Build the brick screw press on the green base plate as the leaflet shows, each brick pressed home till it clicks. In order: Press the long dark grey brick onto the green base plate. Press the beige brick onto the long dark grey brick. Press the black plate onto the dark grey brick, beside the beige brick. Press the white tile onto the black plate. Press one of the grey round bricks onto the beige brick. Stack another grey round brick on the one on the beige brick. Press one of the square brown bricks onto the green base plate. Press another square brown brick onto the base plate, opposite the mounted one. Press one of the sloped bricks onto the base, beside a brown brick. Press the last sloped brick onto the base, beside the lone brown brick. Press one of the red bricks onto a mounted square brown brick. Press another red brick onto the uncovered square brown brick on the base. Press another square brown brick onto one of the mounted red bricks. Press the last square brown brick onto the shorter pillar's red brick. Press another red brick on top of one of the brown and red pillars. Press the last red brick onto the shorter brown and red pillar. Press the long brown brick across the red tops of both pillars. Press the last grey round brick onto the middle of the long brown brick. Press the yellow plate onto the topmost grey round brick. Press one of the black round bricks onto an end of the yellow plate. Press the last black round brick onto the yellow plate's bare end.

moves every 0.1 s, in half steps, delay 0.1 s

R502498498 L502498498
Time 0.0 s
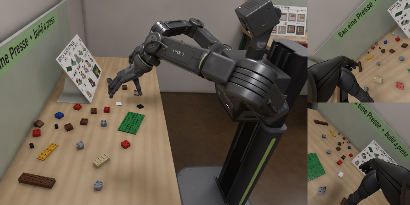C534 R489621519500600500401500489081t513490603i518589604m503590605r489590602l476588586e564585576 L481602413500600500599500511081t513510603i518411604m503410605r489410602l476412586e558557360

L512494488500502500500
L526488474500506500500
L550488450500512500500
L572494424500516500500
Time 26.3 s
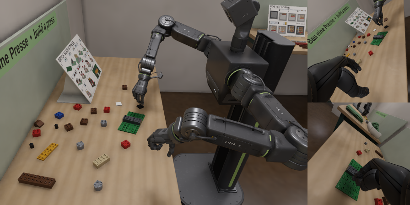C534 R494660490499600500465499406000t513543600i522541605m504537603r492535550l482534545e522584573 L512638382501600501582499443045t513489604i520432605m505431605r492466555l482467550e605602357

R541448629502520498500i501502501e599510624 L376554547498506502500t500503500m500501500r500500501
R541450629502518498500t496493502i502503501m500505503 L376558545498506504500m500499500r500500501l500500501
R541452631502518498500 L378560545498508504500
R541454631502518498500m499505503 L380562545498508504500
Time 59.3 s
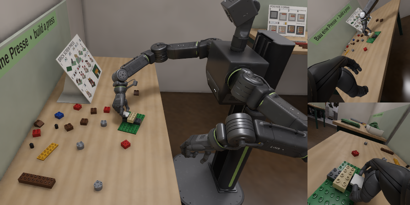C534 R475673474535593487472497404016t515519591i514558593m505538553r491536547l481535542e515617553 L541634372500600500586500449040t512487604i520435605m506435605r491466556l482467550e632607365

R504504500500500496500
R504504500
R502506502
R502510502
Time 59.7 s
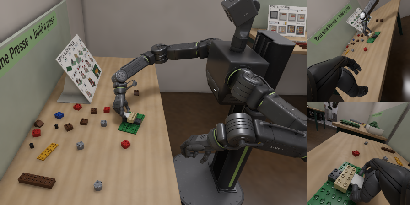C534 R476675473538592487472498404016t515519591i514558593m505538553r491536547l481535542e516618552 L541634372500600500586500449040t512487604i520435605m506435605r491466556l482467550e632607365

R502510502
R502512502t499505498
Rt499507497i501490496
Rt500508497i502488496
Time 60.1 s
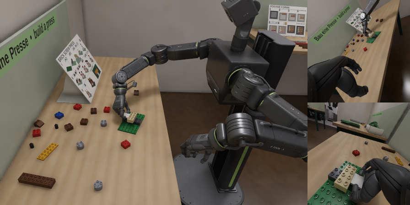C534 R476675473538592487472498404017t515519591i514558592m505538553r491536547l481535542e516619552 L541634372500600500586500449040t512487604i520435605m506435605r491466556l482467550e632607365

Rt500510496i502487495
Rt500512496i502486494
R502508502t499513495i502484493
Rt500514495
hold
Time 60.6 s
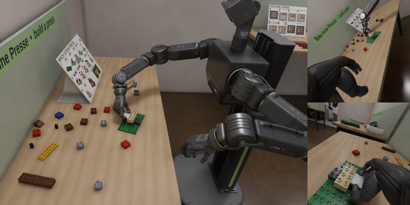C534 R476676473538592487472498404017t515519591i514558592m505538553r491536547l481535542e516619551 L541634372500600500586500449040t512487604i520435605m506435605r491466556l482467550e631607365

R502506502
R502500502
R502496502
R502494502
R502490502
R502486504t499510496i502488495
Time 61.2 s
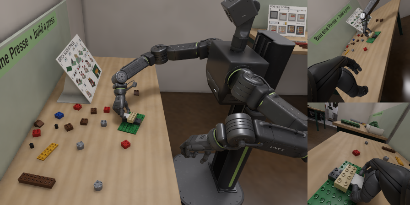C534 R476675473538592487472498404017t514519591i514558592m505538553r491536547l481535542e516619552 L541634372500600500586500449040t512487604i520435605m506435605r491466556l482467550e631607365

Rt499506497i501492496
R502492502
Ri502491496
hold
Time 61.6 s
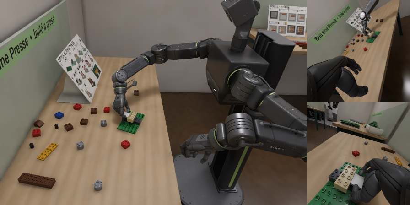C534 R476674474538592487472498404017t514519591i514558592m505538553r491536547l481535542e516618552 L541634372500600500586500449040t512487604i520435605m506435605r491466556l482467550e632607365

hold
hold
R502502502
R502506502
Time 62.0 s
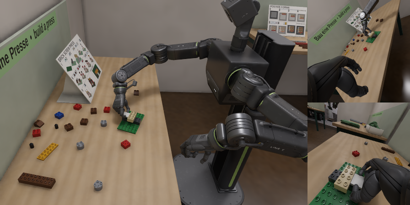C534 R476674473538592487472498404017t514519591i515558592m505538553r491536547l481535542e516618552 L541634372500600500586500449040t512487604i520435605m506435605r491466556l482467550e632607365

R502508502
R500508502
R500508502
R502508502
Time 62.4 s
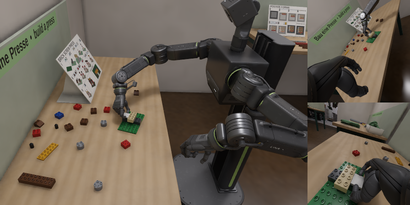C534 R476675473538592487472498404016t514519591i515558592m505538553r491536547l481535542e516619552 L541634372500600500586500449040t512487604i520435605m506435605r491466556l482467550e632607365

R502508502
R502510502t500507497i501490496
Rt500508497i501488495
Rt500510497i501487495
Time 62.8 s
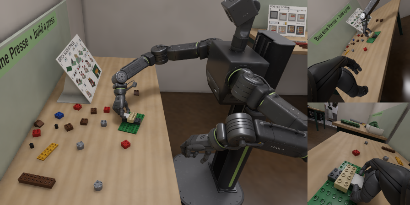C534 R476676473538592487472498404017t514519591i515558592m505538553r491536547l481535542e516620551 L541634372500600500586500449040t512487604i520435605m506435605r491466556l482467550e632607365

Rt501511496i502485494
Rt501513496i503484493
Rt501514495
hold
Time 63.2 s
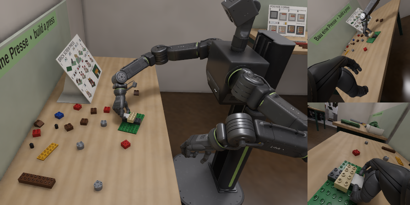C534 R476676473538592487472498404017t514519591i515558592m505538553r491536547l481535542e516620551 L541634372500600500586500449040t512487604i520435605m506435605r491466556l482467550e631607365

R502504502t500507498i501492497
R502500502t499500500i499500500
R502498502t499499500i499501500
Rt499498500i499502500
Rt500497500i500503500
Rt500497500i500503500
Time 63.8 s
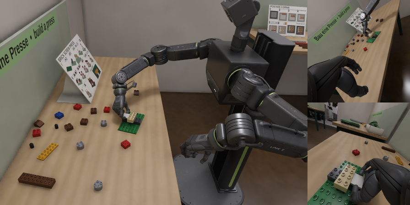C534 R475676473538592487472498404019t514517591i514559592m505538553r491536547l481535542e516620551 L541634372500600500586500449040t512487604i520435605m506435605r491466556l482467550e631607365

R502496502t499495500i499506500m500499503r500499503l501498502
R504492504t499498500m500500505l501498504
R504488504m500500505r500499506
R504488504m500500505r500500504l500501504
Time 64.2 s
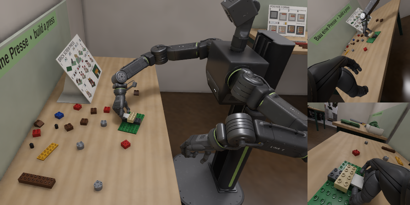C534 R476675474538592487472498404026t513513591i514565592m505537557r491535549l482533545e516620552 L541634372500600500586500449040t512487604i520435605m506435605r491466556l482467550e632607365

R502490502m500499504r500500502l500500504
Rm500499503r500500502
Rm500500502
Rr500500502
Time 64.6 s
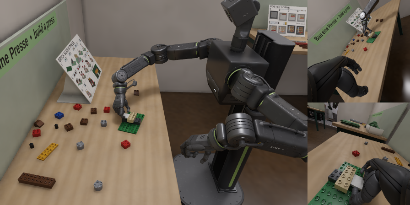C534 R476674474538592487472498404025t513513591i513566592m505536562r491534554l482533549e516619552 L541634372500600500586500449040t512487604i520435605m506435605r491466556l482467550e632607365

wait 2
Rt501505500i501494500r500499501
Rt501511500i501488500
Ri501488500
Rt501507500i501494500
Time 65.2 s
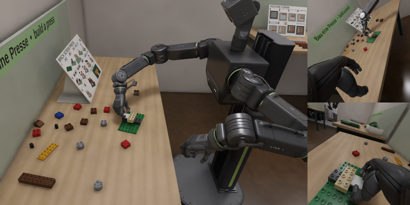C534 R476674474538592487472498404014t514520591i514557592m505537562r491534556l482533550e516619552 L541634372500600500586500449040t512487604i520435605m506435605r491466556l482467550e632607365

Rt501504500i501496500
Rt500502500i500499499
Rt500497499i501494498r500500499
Rt500498500i500499500r501500500
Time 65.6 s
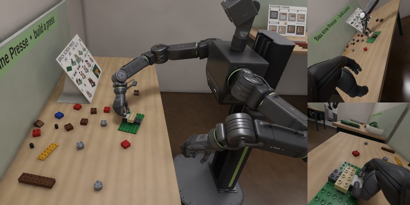C534 R476674474538592487472498404006t514526591i515552592m505537562r491534556l482533550e516619552 L541634372500600500586500449040t512487604i520435605m506435605r491466556l482467550e632607365

Rt500501499
Rt500507498i500496498m500500499r500500499l501500499
Rt500502500i499500500m500500501r499500500l500500501
Rt500502499i500498499m500500501
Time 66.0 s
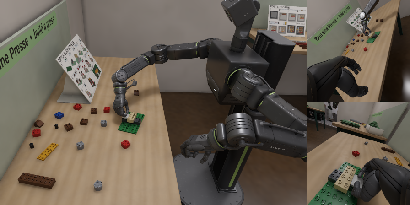C534 R476674474538592487472498404002t514528590i515549591m505537562r492534555l482533549e516619552 L541634372500600500586500449040t512487604i520435605m506435605r491466556l482467550e632607365

R502500502t500500501i500502501m500500501l500500501
R502504502
R502508502
R502512502e500500496
R502514502
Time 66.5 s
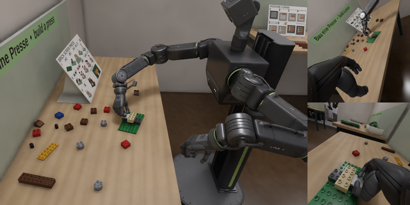C534 R476675474538592487472498404003t515528590i515551591m505537563r491534555l482533550e516619552 L541634372500600500586500449040t512487604i520435605m506435605r491466556l482467550e632607365

R502518502
R502518500
R502518502i499501501
Rt499499502
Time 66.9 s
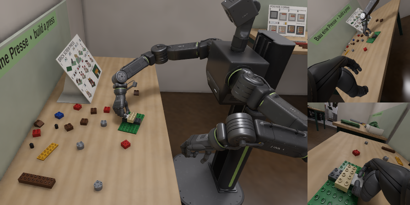C534 R476675474538592487472498404003t515528589i516550591m505537563r491534555l482533550e516619552 L542634372500600500586500449040t512487604i520435605m506435605r491466556l482467550e631607365

R502516502
Rt498498503
Ri499502502
R502514502t498496504i499505502 L496498502t500502500i500498500m499498500
R502504502t497495504i498505502 L480492501e484486491
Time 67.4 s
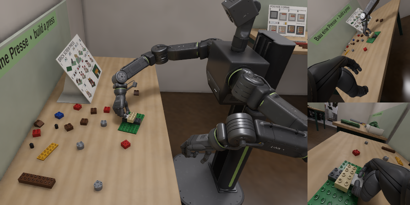C534 R476676474538592487472498404002t516528589i515550591m505537563r491534555l482533550e516619551 L542634372500600500586500449040t512487604i520435605m506435605r491466556l482467550e631607365

R502494502i498506502 L458488502e463474481
R502486502t497494504 L424494501500498500500e433468471
R502476506i499504501 L398504502500496502500e411476467
R511458524500504502500i500499500 L382520502500494502500
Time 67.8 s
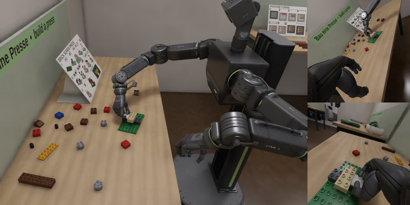C534 R476675473538592487472498404007t514526591i514555592m505537563r491534555l482533550e515619552 L536633372501600500586500449043t512489604i520433605m505433605r491466556l482467550e626604363

R520442543500506504500t500500499i500498499 L376530503498494502500
R533436575502512508500t501502498i500497499 L376540503498494502500
R544434600502514510500t502503498 L376546503498494502500
R553438618504518510500i500499500e555440638 L376552503498494502500
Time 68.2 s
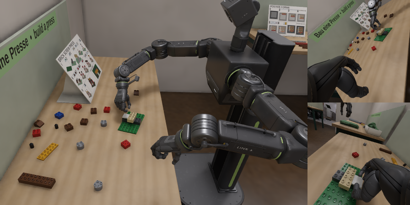C534 R478667479535593486469498405009t513523592i514555592m505537563r491534555l482533550e517613561 L516637372501600501588500452044t512489604i520433605m505433605r491466556l482467550e608601358

R557440624504518510500e567444632 L378556503498494502500
R557444626504518510500e581448627 L378558503498494502500
R557444626506518510500 L380560501498494502500
R557448628506518510500 L382564501498492504500
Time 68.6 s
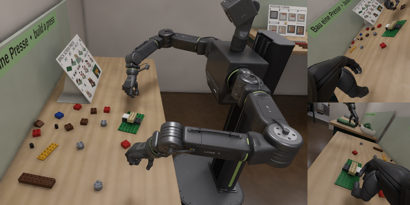C534 R486657498527595485459498409007t515526591i515554592m505537563r491534555l482533550e527604584 L495646372501600501589499454044t512489604i520433605m505433605r491466556l482467550e589601357

R557448628506518510500 L384566500
R557450628508518508500 L386568500498492502500
R559452628508518508500 L390568502
R557454628508518508500 L408562502498494502500e398524552
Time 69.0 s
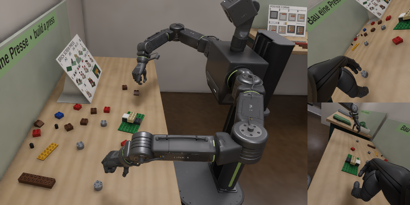C534 R495649519519597486450498414007t515526591i515554592m505537563r491534555l482533550e545599602 L476657372501600501591500457044t512489604i520433605m505433605r491466556l482467550e569604362

R557456630508518508500e632502561 L430552501e420524547
R559456630508518508500 L454536500496496504500
R559458630510518508500 L472524499
R559460630510518508500 L484514501
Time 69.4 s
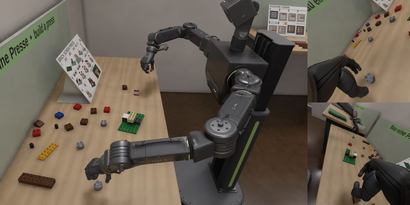C534 R503642540513599488441498419007t515526591i515554592m505537563r491534555l482533550e567599612 L462666372501600501592500460044t512489604i520433605m505433605r491466556l482467550e555608370

R559464630510518508500
R559466632510518508500 L498502500
R559468632510518508500e612532494
R559474632512518506500e608526490
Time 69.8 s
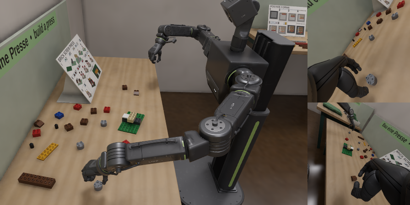C534 R513636561506600492433499426007t515526591i515554592m505537563r491534555l482533550e590603616 L460668372500600500592500460044t512489604i520433605m505433605r491466556l482467550e552609372

R557480630510518506500e597510484
R550492614510516504500e589488485
R542498594508514504500e571474483
R531504567508508504500e550474488
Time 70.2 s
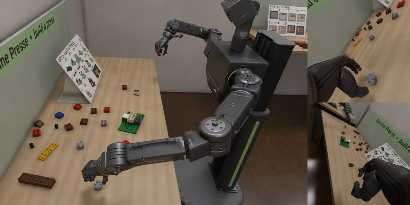C534 R521632582502600497426499433007t515526591i515554592m505537563r491534555l482533550e607606613 L460668372500600500592500460044t512489604i520433605m505433605r491466556l482467550e552610372

R522506545506506502500e532484491 Le498502502
R513508524
R506504512
hold
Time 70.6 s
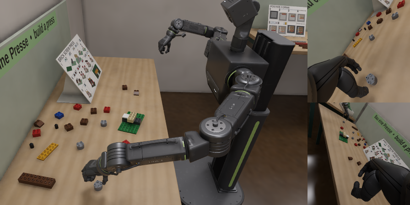C534 R525633591500600500423500436007t515526591i515554592m505537563r491534555l482533550e614603612 L460668372500600500592500460044t512489604i520433605m505433605r491466556l482467550e552610372

hold
hold
L500518508
L501536516
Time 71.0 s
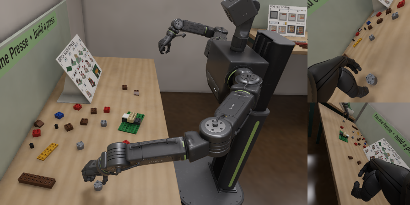C534 R525634592500600501423501437007t515526591i515554592m505537563r491534555l482533550e614603611 L460668372499600500592500460044t512489604i520433605m505433605r491466556l482467550e552610372

L501550518500500498500
L501552514
L500542508
L502532504
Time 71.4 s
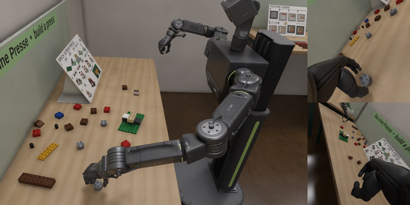C534 R525634592500600501423501437007t515526591i515554592m505537563r491534555l482533550e614603611 L460676374500600500592500460044t512489604i520433605m505433605r491466556l482467550e551613373

hold
L502508502
hold
hold
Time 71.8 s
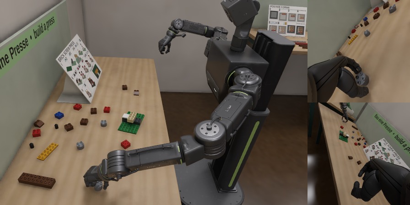C534 R525634592500600501423501437007t515526591i515554592m505537563r491534555l482533550e614603611 L460679375500600500592499460044t512489604i520433605m505433605r491466556l482467550e551615374

hold
Lt500497500i500503500m500502500
L500500498500498502500t500494500i500505500m500504500
hold
Lt500496500i500504500m500504500
Lt500497500i500504500m500504500
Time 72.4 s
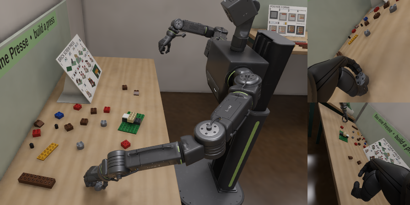C534 R525634592500600501423501437007t515526591i515554592m505537563r491534555l482533550e614603611 L460679375500600500592500461035t512484604i520437605m505436605r491466556l482467550e551615374

Lt500497500i500504500m500504500
Lt500497500i500504500m501504500
L502496500t500496500i500504500m501504500
L502490500t500501500i500499500m500504500
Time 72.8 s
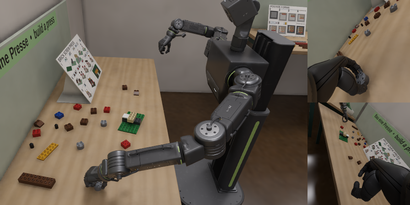C534 R525634592500600501423501437007t515526591i515554592m505537563r491534555l482533550e614603611 L459679375500600500592500461029t512482604i520441605m505441605r491466556l482467550e551615374

L502482504t501492498i499503499m500502499r500500499
L507470518t502483496i499507498m499505498r500500497l500499498e508474488
L512460540502498500500t502482496m500505498l501500498
L519454571502496500500t501485496i499508498m500506498l501500498
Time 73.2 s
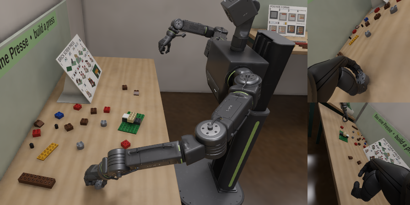C534 R525634592500600501423501437007t515526591i515554592m505537563r491534555l482533550e614603611 L460677375500600500592500461026t513480604i520442605m505442605r491466554l482467549e551614373

R502498500 L526454599502494500500t501483495i499510498m500509497r500500498l501499498
L531458617500494500500t501480494i498511497r500500498l501500498
L533462625500494500500t502478493i498512497m499511496r500500498l500500498
L533466629r500500498l500500498
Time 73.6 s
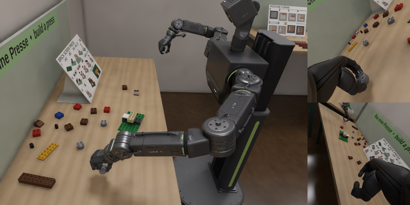C534 R525634592500600501423501437007t515526591i515554592m505537563r491534555l482533550e614603611 L463670389500600500593500464025t512479604i520442605m505442605r491466552l483466546e555607369

L533470631502494500500r500500498e490470504
L535474631502494500500r500499498l500499498
L535476631502494500500
L535478631502494498500
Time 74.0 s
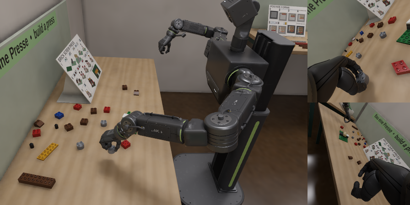C534 R525634592500600501423501437007t515526591i515554592m505537563r491534555l482533550e614603612 L468665410499600500594501467025t512479604i520442605m504442605r492466549l482466544e555602369

L533482631502494498500i499512497r500499499l500499499
L533484631502494500500
L533488633500494500500e444498546
L533490633500494500500e440496554
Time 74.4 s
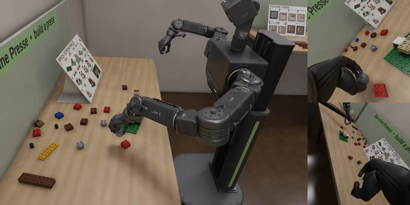C534 R525634592500600501423501437007t515526591i515554592m505537563r491534555l482533550e614603612 L473662432500600500595500470025t512479604i520442605m504442605r492465548l482465543e549601374

L533494633502494500500
L535500629502494500500
L533506625
L528510607500496500500
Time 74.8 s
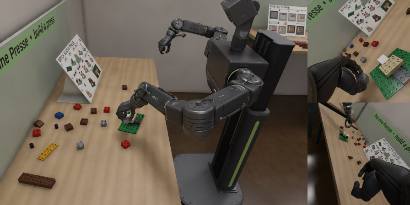C534 R525634592500600501423501437007t515526591i515554592m505537563r491534555l482533550e614603611 L478661454500600500597500474025t512479604i520442605m504442605r492465548l482465543e539601383

L523516583e458514562
L516516555e472510545
L511514536502498500500e483508529
Le491504516
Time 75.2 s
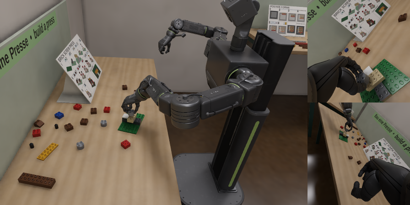C534 R525634592500600501423501437007t515526591i515554592m505537563r491534555l482533550e614603611 L482663469500600500597500476025t512479604i520442605m504442605r492465548l482465543e531604394

L504504506
L502500500500500502500
L502500500
hold
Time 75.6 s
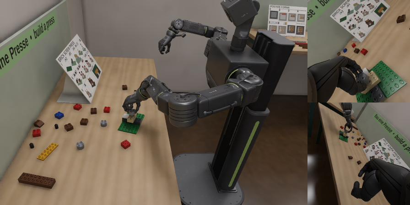C534 R525634592500600501423501437007t515526591i515554592m505537563r491534555l482533550e614603611 L483665472500600500597500476025t512479604i520442605m504442605r492465548l482465543e530604395

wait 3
L502498498
L502498496
hold
hold
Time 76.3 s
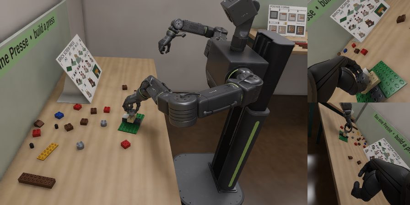C534 R525634592500600501423501437007t515526591i515554592m505537563r491534555l482533550e614603611 L483665472499600500597501476025t512479604i520442605m504442605r492465548l482465543e530604396

hold
L504502498502500500500
L504506498504500498500
L504508498
L504508498504500498500
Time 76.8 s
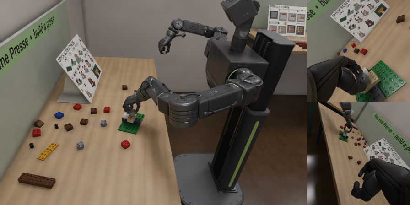C534 R525634592500600501423501437007t515526591i515554592m505537563r491534555l482533550e614603611 L483665472500600501597500476025t512479604i520442605m504442605r492465548l482465543e530605395

L502508498504498500500
L502506498
L502506498
L502508498
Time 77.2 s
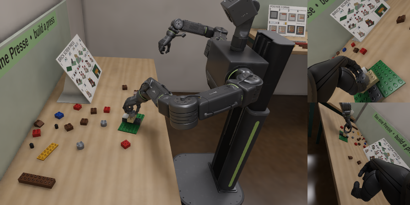C534 R525634592500600501423501437007t515526591i515554592m505537563r491534555l482533550e614603611 L483667472501600503597500477025t512479604i520442605m504442605r492465548l482465543e531606395

L502510498
L502512498
L502516498
L502520498
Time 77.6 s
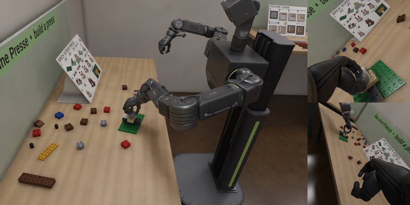C534 R525634592500600501423501437007t515526591i515554592m505537563r491534555l482533550e614603611 L483668472500600503597501477024t512479604i520442605m504443604r492465548l482465543e531607395

L502520498
Lt501479493i498513496m501509497r500499499
hold
hold
L502506498t500489498i499506499m500505499
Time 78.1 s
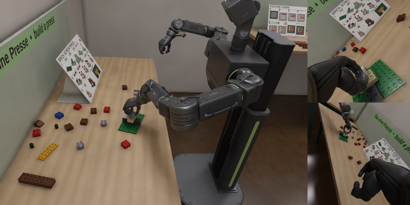C534 R526634592500600501423501437007t515526591i515554592m505537563r491534555l482533550e614603612 L483669472500600503597501477025t512480604i520442605m505443604r492464547l482465542e531608395

L504500498t500499500i500499500m499500500r500501500
L504498498t500501500i500499500m499499500
Lt500501500i500499500m500499500
Lt500502500i500498500m500498500
L502496498t500502500i500498500m500497500
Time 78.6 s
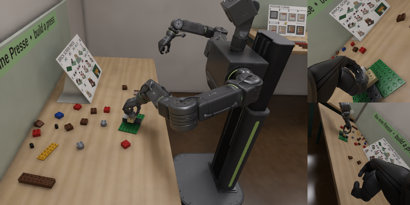C534 R525634592500600501423501437007t515526591i515554592m505537563r491534555l482533550e614603612 L483669472500600503597500477029t512482604i520440605m505441604r492465547l482465542e531608395

L502490498t500505500i500494500m500494500r500501502l500502502
L498480498500502500500i500496500r500501505l500502504
L484464493500504500500m501497500r500500504
L461452485498506500500t501501500m501499501r500500503
